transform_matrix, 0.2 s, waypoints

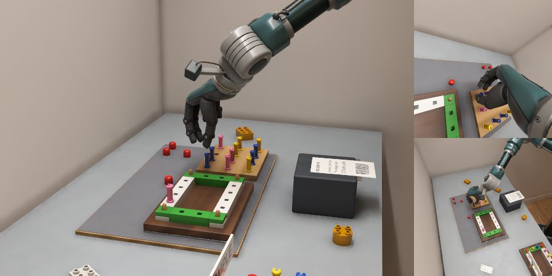R 195 -713 93, 1 -4 -100, -6 -100 4, 18, tips 15 31 125, 24 63 125, 6 64 125, -10 40 66, -21 39 59. Base. Camera 829 74 443, -60 -73 -33, -77 64 0
matrix: 0.998 -0.063 0.012 0.195 -0.062 -0.997 -0.040 -0.713 0.014 0.039 -0.999 0.093; gripper: 0.018; thumb: 0.015 0.031 0.125; index: 0.024 0.063 0.125; middle: 0.006 0.064 0.125; ring: -0.010 0.040 0.066; little: -0.021 0.039 0.059
base: 0.000 0.000 0.000

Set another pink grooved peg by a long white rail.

matrix: 0.861 -0.508 0.001 0.156 -0.508 -0.861 -0.019 -0.745 0.011 0.016 -1.000 0.093; index: 0.024 0.064 0.125
